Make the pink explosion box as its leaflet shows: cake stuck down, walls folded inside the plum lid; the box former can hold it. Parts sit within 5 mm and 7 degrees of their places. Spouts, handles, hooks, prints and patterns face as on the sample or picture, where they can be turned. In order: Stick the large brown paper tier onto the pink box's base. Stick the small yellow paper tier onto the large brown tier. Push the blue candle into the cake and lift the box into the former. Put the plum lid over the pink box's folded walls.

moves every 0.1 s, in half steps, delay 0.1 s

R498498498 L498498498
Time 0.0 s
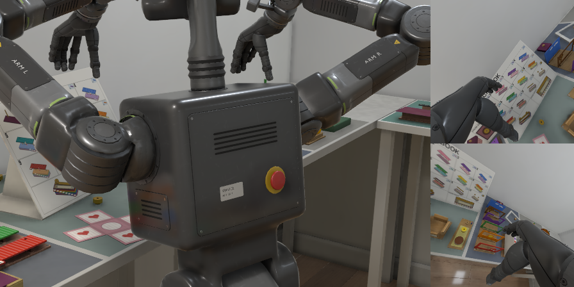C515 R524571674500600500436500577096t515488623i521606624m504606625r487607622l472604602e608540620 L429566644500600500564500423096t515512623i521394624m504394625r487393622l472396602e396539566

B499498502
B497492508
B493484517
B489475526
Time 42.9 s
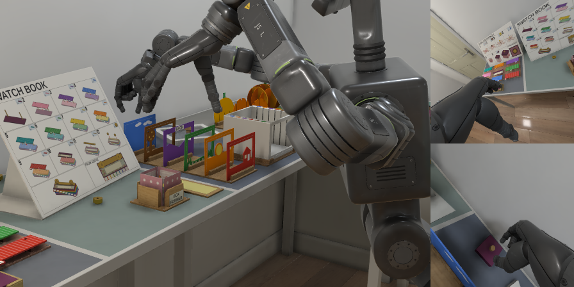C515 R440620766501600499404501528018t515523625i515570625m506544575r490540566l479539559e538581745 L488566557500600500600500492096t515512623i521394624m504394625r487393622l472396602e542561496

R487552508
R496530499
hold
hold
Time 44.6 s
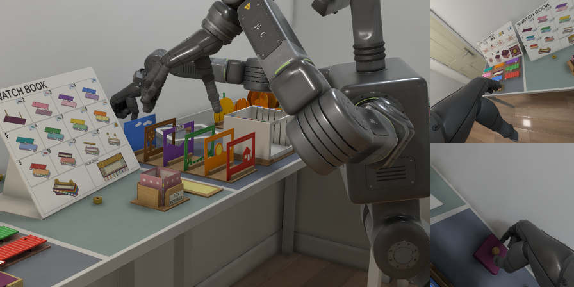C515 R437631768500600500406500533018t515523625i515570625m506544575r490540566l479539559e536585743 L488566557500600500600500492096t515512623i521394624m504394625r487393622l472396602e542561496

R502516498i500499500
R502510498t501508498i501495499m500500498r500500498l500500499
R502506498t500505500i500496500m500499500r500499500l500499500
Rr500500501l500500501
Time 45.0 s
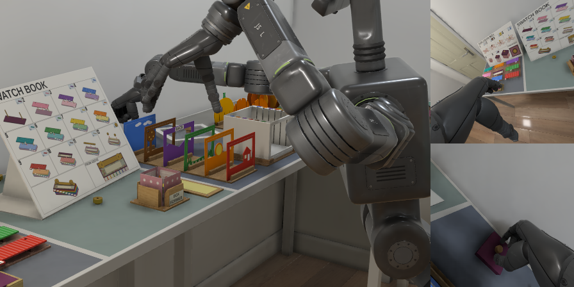C515 R437634768500600500405500532011t515529624i516567625m506544574r490540565l479539559e537587743 L488566557500600500600500492096t515512623i521394624m504394625r487393622l472396602e542561496

R502502500i499498501m500500501r500500501l500500501
Rt500503500i500496500
Rt500505500i500495500
Rt500505500i500495500
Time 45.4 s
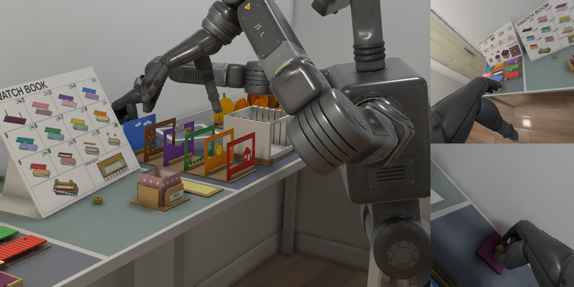C515 R437635768500600500405500532006t515532624i515564625m506543574r490540566l478539560e537587743 L488566557500600500600500492096t515512623i521394624m504394625r487393622l472396602e542561496

Rt500501500i500499500
R502486498t501505498i501495498m500500499r500500499l501500499
R502470498t501509497i502490497m500500497r500500497l501500497
R502442498t501511496i502489496
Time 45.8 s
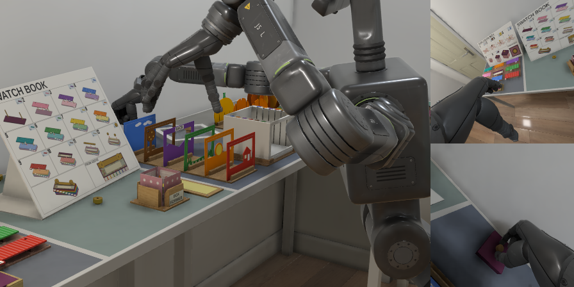C515 R437634768500600500405500532004t515533624i516562625m506544574r490540566l479539559e537586743 L488566557500600500600500492096t515512623i521394624m504394625r487393622l472396602e542561496

R502416498m500500497r500500497l501500497
R502392498t501511497i501489497m500500497r500500497l501500497e495450495
R505380495m500500497r500500497
R519386476m500500497r500500497l500500498
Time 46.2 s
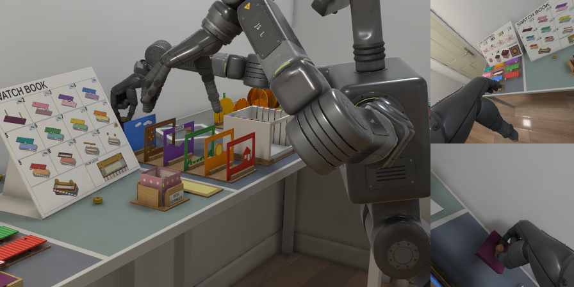C515 R437615768500600500405500532004t515534624i515561625m506544569r490540561l479539555e536578743 L488566557500600500600500492096t515512623i521394624m504394625r487393622l472396602e542560496

R541406449500502500500m500500497r500500497l500500498
R560432425
R570454410t501512496m500500497r500501498l500501498
R572470401
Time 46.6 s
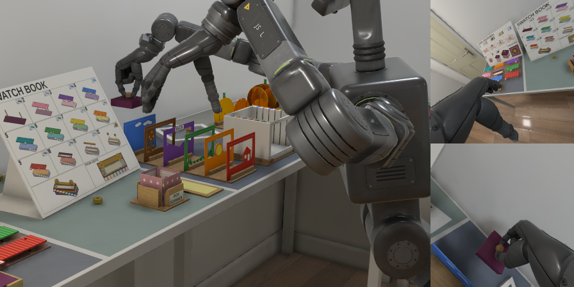C515 R445601758500600500406500533004t515534624i515561625m506544567r490540559l479539553e546574749 L488566557500600500600500492096t515512623i521394624m504394625r487393622l472396602e542561496

R570482394m500500497r500501498e547496524
R565490390498502500500e534492517
R561494387m500501498r500501499l500501499
R555500386
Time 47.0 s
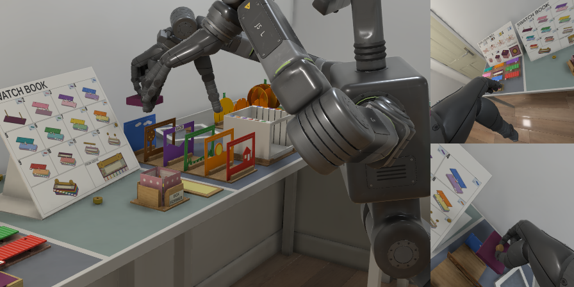C515 R458598738499600500406499534003t515534624i515561626m506544564r490541557l479540552e554574753 L488566557500600500600500492096t515512623i521394624m504394625r487393622l472396602e542561496

R552502382498500498500
R546506381r499502499l500501500
R542508378
R536510378498502500500e458490478
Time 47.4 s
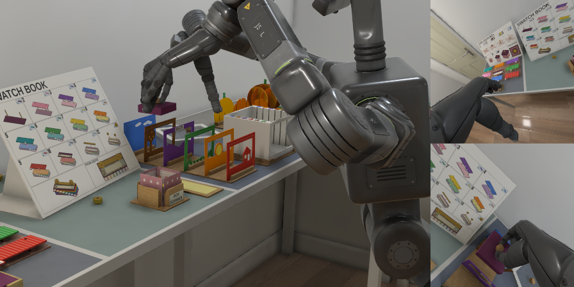C515 R467599716499600500406499535004t515534624i515561626m506545563r490542556l478542551e551574752 L488566557500600500600500492096t515512623i521394624m504394625r487393622l472396602e542560496

R530510377
R524512376
R520514378
R516518377500500498500
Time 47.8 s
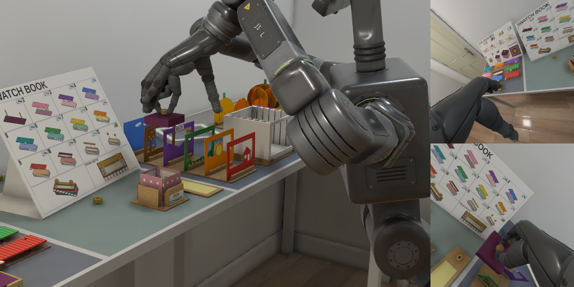C515 R472601693499600500407499536004t515534624i515561626m506545563r490543556l478542551e540572745 L488566557500600500600500492096t515512623i521394624m504394625r487393622l472396602e542561496

R510520378500502498500e418490431
R504524377e419494425
R500524379e422494415
R497530385e429504414
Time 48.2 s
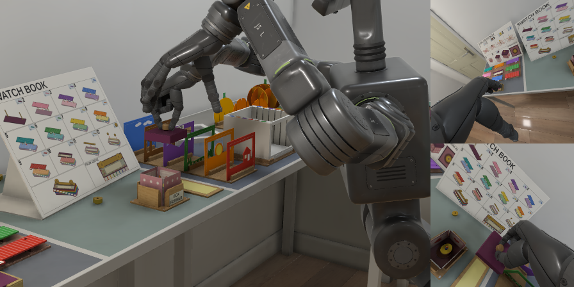C515 R474606669500600500407500537004t515534624i515561626m506545563r490543556l478542551e524571731 L488566557500600500600500492096t515512623i521394624m504394625r487393622l472396602e542560496

R494530392498502500500e437506411
R493532412
R494530439
R498524467
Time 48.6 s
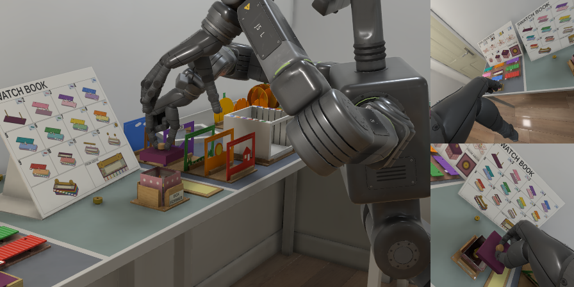C515 R472612649500600500407500538004t515534624i515561626m506545563r490543556l478542551e514572716 L488566557500600500600500492096t515512623i521394624m504394625r487393622l472396602e542560496

R500512488
hold
hold
hold
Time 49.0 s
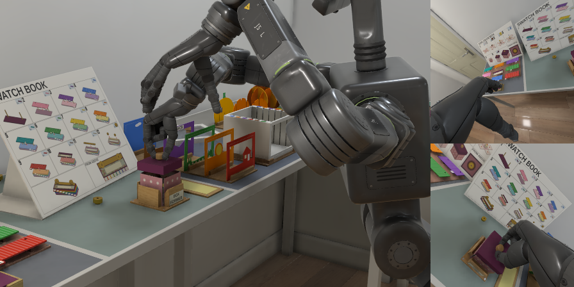C515 R472614647500600499407500538004t515534624i515561626m506545563r490543556l478542551e513574715 L488566557500600500600500492096t515512623i521394624m504394625r487393622l472396602e542560496

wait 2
R501498504
hold
R503498504
hold
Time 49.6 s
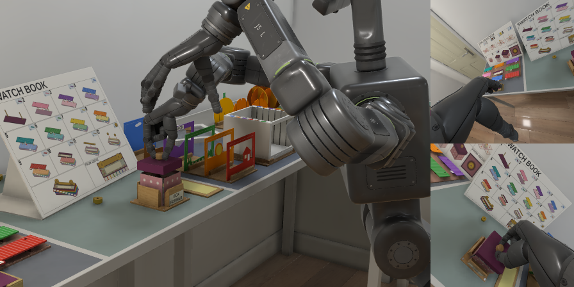C515 R472615647500600499407500538004t515534624i515561626m506545563r490543556l478542551e513574715 L488566557500600500600500492096t515512623i521394624m504394625r487393622l472396602e542560496

hold
R502498502
R502498502502500502500
R503500496508502503500e492486483
R506500489515504506500e486472466
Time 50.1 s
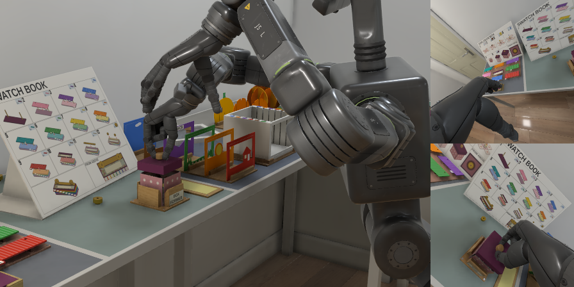C515 R472615647499600501407499538004t515534624i515561626m506545563r490543556l478542551e513573714 L488566557500600500600500492096t515512623i521394624m504394625r487393622l472396602e542560496

R506502485521504509500e484462454
R506502489519502509500e489466462
R504506497e495478477
R501506506e501486494
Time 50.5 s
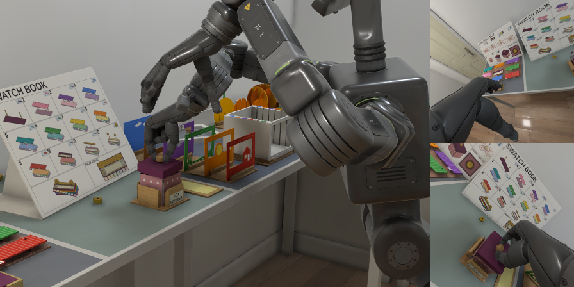C515 R473616645495599513408490539004t515534624i515561626m506545563r490543556l478542551e511567708 L488566556500600500600500492096t515512623i521394624m504394625r487393622l472396602e542561496

R501504510e505484507
R500502512496500499500e507488511
R500504512490500499500
R501508510484500498500
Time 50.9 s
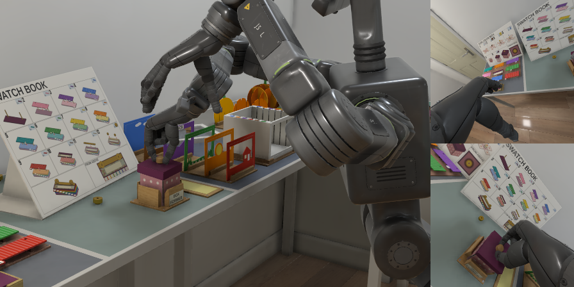C515 R472617646495599510408492539004t515534624i515561626m506545563r490543556l478542551e512565710 L488566557500600500600500492096t515512623i521394624m504394625r487393622l472396602e542561496

R501510508480500495500t501510497
R501510506484500496500
R502510502
R502510500
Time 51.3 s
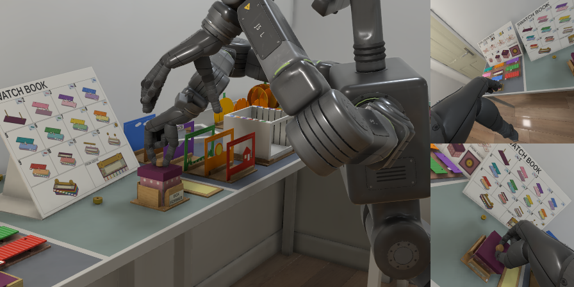C515 R472619647498600500408498540004t515534624i515561625m506545563r490543556l478542551e514568714 L488566557500600500600500492096t515512623i521394624m504394625r487393622l472396602e542561496

R502512498
R502512500
R502512502
R502508502
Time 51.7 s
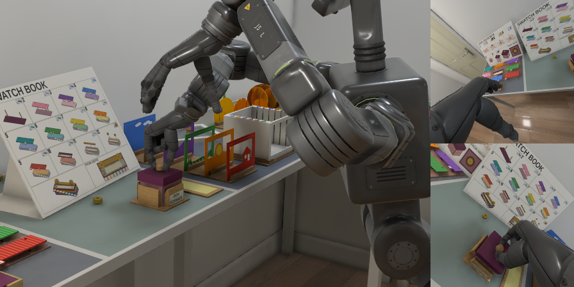C515 R472621647497600500408497540004t515534624i515561625m506545563r490543556l478542551e513570714 L488566557500600500600500492096t515512623i521394624m504394625r487393622l472396602e542561496

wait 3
R502504502t501505499i501495499
Rt501500500i500501500
R502502502t500499500
R502498502t500498500i500502500
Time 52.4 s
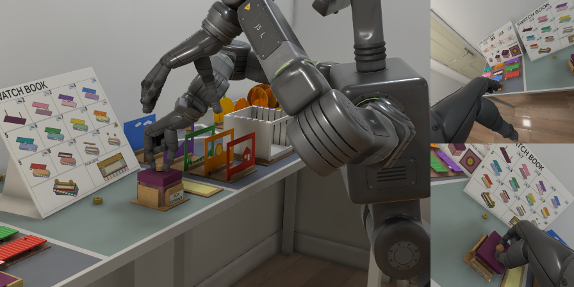C515 R472621647498600500408498540006t515533624i515563626m506545563r490543556l478542551e513570714 L488566557500600500600500492096t515512623i521394624m504394625r487393622l472396602e542561496

R502494502t500497500i500502500
R504486503t500496500i499503500
R504472503t500491500i499507500m500500502r500499502l500500502
R506458503t500493500i500505500m500499507r500498506l501498505
R515442506m500499505r500499504l500499503e509466507
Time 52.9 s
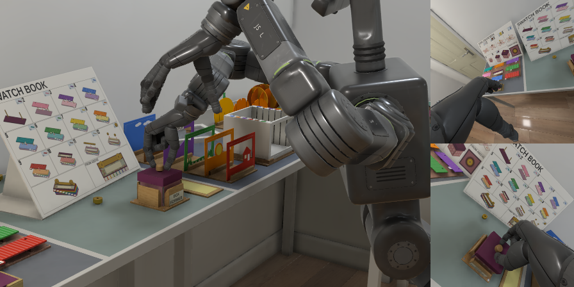C515 R472618647498600500408498539015t515526624i515569626m506545564r490542557l478542552e514568714 L488566557500600500600500492096t515512623i521394624m504394625r487393622l472396602e542561496

R529432510m500499507l501498505e513460510
R545428514t500494500i500505500m500500505r500498504e520448515
R552436515t500490500i500509499m500500505e524440513
R549452514l500500502e524448515
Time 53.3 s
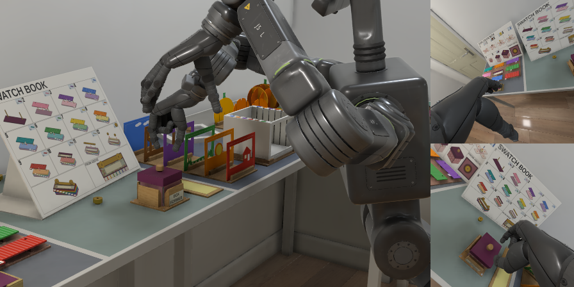C515 R478606648497600500408497540022t515521624i515573626m506544572r490540563l479539558e517558717 L488566557500600500600500492096t515512623i521394624m504394625r487393622l472396602e542560496

R539472511i500505500r500500502e519460511
R521486509e513478506
Rr500501501e506488501
R502500502r500501501
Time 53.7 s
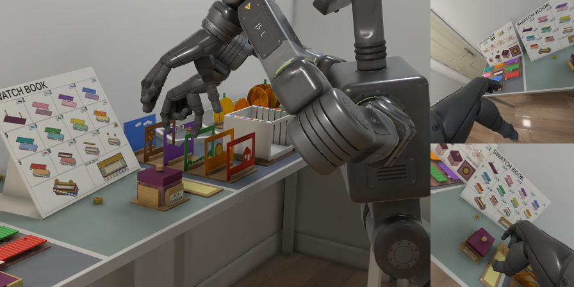C515 R484601650497600501408497540032t515514624i515580625m506544574r490539565l478539559e520553719 L488566557500600500600500492096t515512623i521394624m504394625r487393622l472396602e542560496

hold
hold
hold
hold
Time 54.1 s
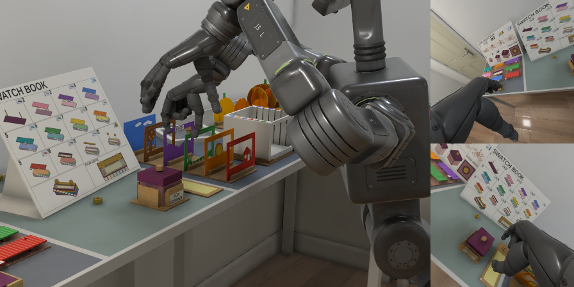C515 R484601650498600501408498540033t515514624i515580626m506544574r490540566l478539559e520553718 L488566557500600500600500492096t515512623i521394624m504394625r487393622l472396602e542560496

hold
hold
hold
hold
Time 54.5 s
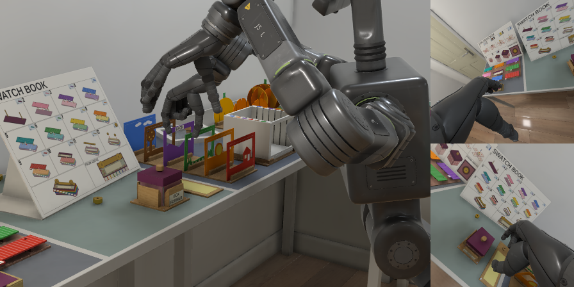C515 R484601650498600501408498540033t515514624i515580626m506544574r490540566l478539559e520553718 L488566557500600500600500492096t515512623i521394624m504394625r487393622l472396602e542560496

hold
hold
hold
hold
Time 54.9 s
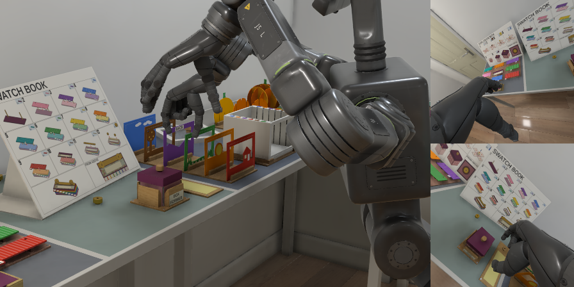C515 R484601650498600501408498540033t515514624i515580626m506544574r490540566l478539559e520553718 L488566557500600500600500492096t515512623i521394624m504394625r487393622l472396602e542560496

done
